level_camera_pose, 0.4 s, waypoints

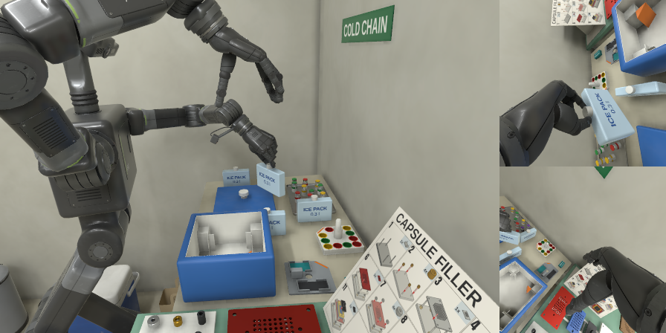R -11 99 634, 0 100 0, 97 0 24, 96, tips 15 -12 123, 21 106 124, 4 106 125, -13 107 122, -28 104 102. L 47 379 987, 41 87 28, -56 0 83, 9, tips 15 -29 124, 15 -62 125, 7 -45 63, -10 -42 56, -22 -42 52. Base. Camera 628, -2 36 93, 100 6 0
R497525409500600500597500524096t500500500i500500500m500500500r500500500l500500500 L512595497541587528444500583009t500500500i500500500m500500500r500500500l500500500 B500500500

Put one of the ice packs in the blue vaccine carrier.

R497525408 L502590459548587511477500597000t501486497i502514495m500501501l501500500
